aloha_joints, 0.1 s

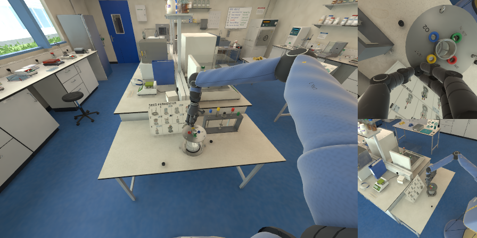R joints 101 32 -117 92 -69 9 16, 835 -206 1002, 0 0 -100, -68 73 0, 12, tips 0 -18 176, 15 16 177, -15 16 177. Torso joints 821. Base. Camera 144 -17 1646, 76 -9 -65, -12 -99 0
[1.770, 0.560, -2.035, 1.598, -1.204, 0.153, 0.279, 0.08, 0.000, -0.018, 0.176, 0.015, 0.016, 0.177, -0.015, 0.016, 0.177, 0.821, 0.000, 0.000, 0.000]

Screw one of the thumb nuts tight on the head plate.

[1.738, 0.574, -1.980, 1.598, -1.244, 0.126, 0.712, 0.00, 0.000, 0.000, 0.168, 0.015, 0.004, 0.172, -0.015, 0.003, 0.172, 0.821, 0.000, 0.000, 0.000]
